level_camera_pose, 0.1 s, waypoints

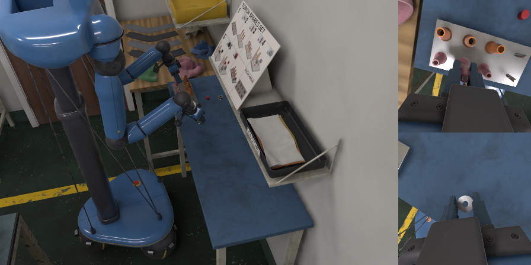R -41 1116 1307, 30 86 41, 81 0 -59, 29. L -159 1111 1643, 27 96 9, 32 0 -95, 18. Base. Camera 1196, -3 68 74, 100 4 0
R490779577530586541581500441029 L460778661527596509532500405018 B500500500

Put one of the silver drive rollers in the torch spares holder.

R483779589526586543586500449024 L459783660526596509533500406013
